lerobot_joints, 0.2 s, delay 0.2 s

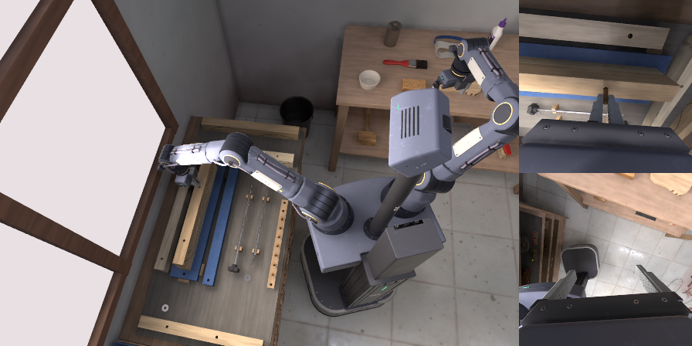R joints 9 -1 -4 98 -20 79 -10, 355 -371 400, 0 0 -100, 0 -100 0, 110. L joints 43 43 -28 58 11 76 3, 335 645 188, -8 -20 -98, 92 -38 0, 8. Torso joints 595. Base. Camera -368 391 1517, 46 -1 -89, -20 -98 -9
{"right_j1.pos": 9.2, "right_j2.pos": -1.3, "right_j3.pos": -4.4, "right_j4.pos": 98.2, "right_j5.pos": -19.9, "right_j6.pos": 78.9, "right_j7.pos": -10.4, "right_grip.pos": 100, "left_j1.pos": 43.2, "left_j2.pos": 43.3, "left_j3.pos": -27.7, "left_j4.pos": 58.1, "left_j5.pos": 10.8, "left_j6.pos": 76.4, "left_j7.pos": 3.1, "left_grip.pos": 8, "t1.pos": 595.3, "forward.pos": 0.0, "left.pos": 0.0, "turn_left.pos": 0.0}

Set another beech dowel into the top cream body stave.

{"right_j1.pos": 9.2, "right_j2.pos": -1.3, "right_j3.pos": -4.4, "right_j4.pos": 98.2, "right_j5.pos": -19.9, "right_j6.pos": 78.9, "right_j7.pos": -10.4, "right_grip.pos": 100, "left_j1.pos": 43.6, "left_j2.pos": 44.2, "left_j3.pos": -27.5, "left_j4.pos": 58.6, "left_j5.pos": 11.1, "left_j6.pos": 74.9, "left_j7.pos": 2.9, "left_grip.pos": 0, "t1.pos": 595.3, "forward.pos": 0.0, "left.pos": 0.0, "turn_left.pos": 0.0}
